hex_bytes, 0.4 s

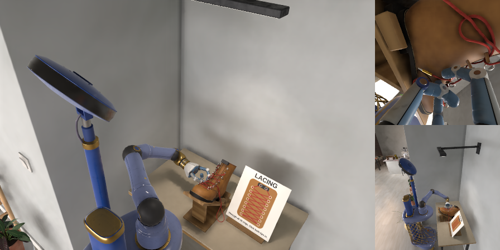R 128 1205 1176, 70 20 -68, 16 -98 -13, 25, tips 0 27 97, 16 9 133, -13 9 132. Base. Camera 2174, 1 57 82, 100 -2 0

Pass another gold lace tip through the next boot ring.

7F87ED7FF800800800D2080080080F800800800800800800800800800
